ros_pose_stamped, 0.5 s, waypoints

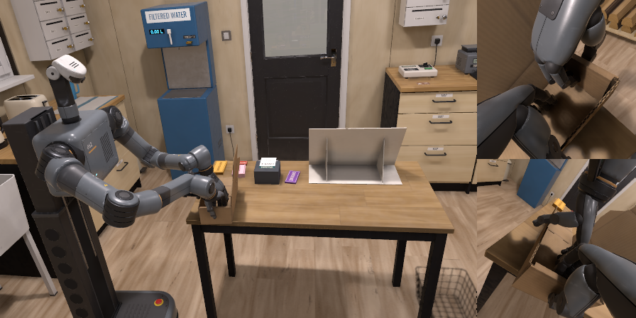R 517 44 848, 3 0 -100, 16 99 0, 16, tips 14 30 121, 25 61 122, 6 64 123, -14 67 121. L 481 145 840, -37 9 -93, -91 16 38, 96, tips 17 8 122, 29 -106 123, 6 -107 124, -18 -107 121. Base. Camera 806 -1220 1725, -12 89 -44, 99 9 -8
right_pose: {position: {x: 0.5174, y: 0.0435, z: 0.8479}, orientation: {x: 0.081, y: 0.997, z: -0.001, w: 0.013}}
right_gripper: {position: 0.0156}
right_thumb: {thumb_x: 0.0138, thumb_y: 0.0303, thumb_z: 0.1211}
right_index: {index_x: 0.0248, index_y: 0.0606, index_z: 0.1220}
right_middle: {middle_x: 0.0056, middle_y: 0.0642, middle_z: 0.1226}
right_ring: {ring_x: -0.0143, ring_y: 0.0667, ring_z: 0.1211}
left_pose: {position: {x: 0.4807, y: 0.1452, z: 0.8405}, orientation: {x: 0.628, y: -0.754, z: -0.155, w: 0.116}}
left_gripper: {position: 0.0960}
left_thumb: {thumb_x: 0.0174, thumb_y: 0.0084, thumb_z: 0.1215}
left_index: {index_x: 0.0291, index_y: -0.1065, index_z: 0.1230}
left_middle: {middle_x: 0.0056, middle_y: -0.1065, middle_z: 0.1244}
left_ring: {ring_x: -0.0180, ring_y: -0.1068, ring_z: 0.1207}
base: {forward: 0.0000, left: 0.0000, turn_left: 0.000}

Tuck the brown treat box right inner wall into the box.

right_pose: {position: {x: 0.5153, y: 0.0475, z: 0.8395}, orientation: {x: 0.082, y: 0.997, z: 0.002, w: 0.006}}
right_gripper: {position: 0.0008}
right_thumb: {thumb_x: 0.0184, thumb_y: 0.0497, thumb_z: 0.1155}
right_index: {index_x: 0.0241, index_y: 0.0560, index_z: 0.1204}
right_middle: {middle_x: 0.0056, middle_y: 0.0610, middle_z: 0.1206}
right_ring: {ring_x: -0.0144, ring_y: 0.0638, ring_z: 0.1203}
left_pose: {position: {x: 0.4752, y: 0.1456, z: 0.8220}, orientation: {x: 0.616, y: -0.753, z: -0.179, w: 0.147}}
left_thumb: {thumb_x: 0.0167, thumb_y: 0.0078, thumb_z: 0.1216}
left_index: {index_x: 0.0289, index_y: -0.1072, index_z: 0.1234}
left_middle: {middle_x: 0.0046, middle_y: -0.1170, middle_z: 0.1244}
left_ring: {ring_x: -0.0181, ring_y: -0.1075, ring_z: 0.1207}
